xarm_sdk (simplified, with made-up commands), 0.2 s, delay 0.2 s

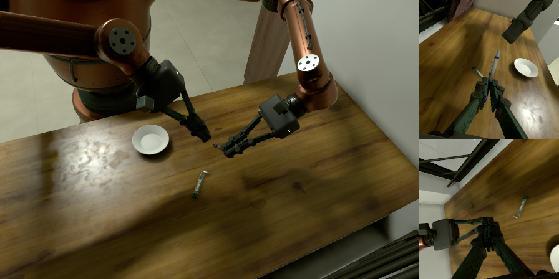R 683 167 932, 45 51 -73, 0 -82 -58, 0. L 700 245 847, 0 -82 -57, -100 0 0, 8. Camera 1020 -5 1447, -50 29 -82, 39 92 9
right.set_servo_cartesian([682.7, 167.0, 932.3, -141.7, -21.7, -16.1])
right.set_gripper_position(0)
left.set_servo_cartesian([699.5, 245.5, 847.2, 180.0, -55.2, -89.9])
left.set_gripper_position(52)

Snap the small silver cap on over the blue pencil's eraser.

right.set_servo_cartesian([682.6, 168.0, 932.4, -142.3, -21.5, -15.4])
right.set_gripper_position(111)
left.set_servo_cartesian([699.8, 270.8, 849.5, 180.0, -55.2, -89.9])
left.set_gripper_position(3)
